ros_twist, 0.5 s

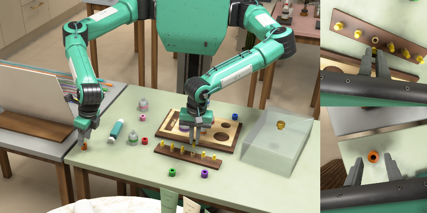R 748 -300 44, -3 -20 -98, -99 15 0, 40. L 707 104 78, 0 0 -100, 3 -100 0, 9. Base. Camera 1887 215 959, -83 -17 -53, -21 98 1

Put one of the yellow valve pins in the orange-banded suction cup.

right_twist: {linear: {x: 0.000, y: 0.000, z: 0.000}, angular: {x: 0.00, y: 0.00, z: 0.00}}
right_gripper: {position: 0.040}
left_twist: {linear: {x: -0.202, y: 0.030, z: 0.082}, angular: {x: 0.00, y: 0.00, z: 0.00}}
left_gripper: {position: 0.006}
cmd_vel: {linear: {x: 0.000, y: 0.000}, angular: {z: 0.000}}
